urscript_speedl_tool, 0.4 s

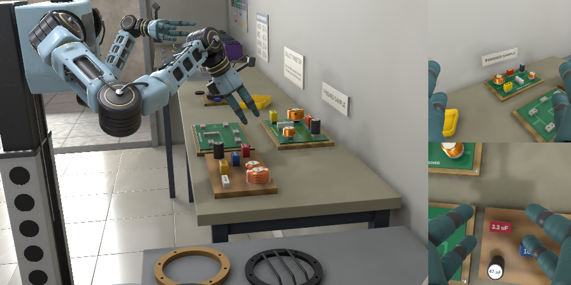R 70 342 1285, 46 87 17, 20 8 -98, 50, tips 19 -33 131, 19 33 131, -19 33 131, -19 -33 131. L -118 171 1785, 88 7 -46, -47 1 -88, 112, tips 19 66 131, 19 -66 131, -19 -66 131, -19 66 131. Base. Camera 483, -1 31 95, 100 5 0

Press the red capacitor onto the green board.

speedl(in_tool([-0.030, 0.000, 0.089, -0.16, -0.02, 0.09]), a=5) # right
rq_move(140) # right
set_thumb([0.000, 0.000, 0.000]) # right
set_index([0.000, 0.000, 0.000]) # right
set_middle([0.000, 0.000, 0.000]) # right
set_ring([0.000, 0.000, 0.000]) # right
speedl(in_tool([0.000, -0.001, -0.001, 0.00, 0.00, 0.00]), a=5) # left
rq_move(0) # left
set_thumb([0.000, 0.000, 0.000]) # left
set_index([0.000, 0.000, 0.000]) # left
set_middle([0.000, 0.000, 0.000]) # left
set_ring([0.000, 0.000, 0.000]) # left
set_base([0.000, 0.000, 0.000])
